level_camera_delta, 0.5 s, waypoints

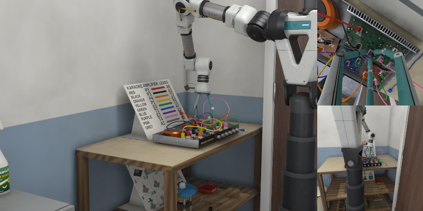R 212 436 2371, -7 99 -12, 55 13 83, 24, tips 0 -18 199, 16 9 200, -16 9 199. Base. Camera 1345, 0 15 99, 100 0 0

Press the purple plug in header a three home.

R500512500500500500500t500500500i499500500m500500500 B500500500
